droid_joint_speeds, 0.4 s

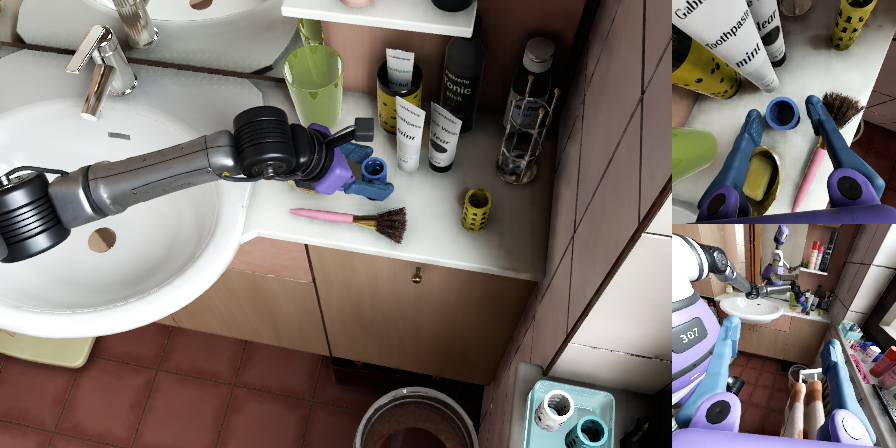R joints 51 27 -25 88 -54 85 -47, 483 -96 320, -29 95 -8, 95 28 -12, 100. L joints 0 55 28 74 -143 63 17, 433 799 53, 47 46 -76, 70 -71 0, 53. Torso joints 220. Camera 634 292 910, -22 42 -88, 93 36 -7

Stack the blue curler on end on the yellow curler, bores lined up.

[0.00, 0.00, 0.00, 0.00, 0.00, 0.00, 0.00, 0.00, 0.07, 0.00, -0.08, -0.10, 0.00, -0.06, -0.03, 0.47, 0.000]
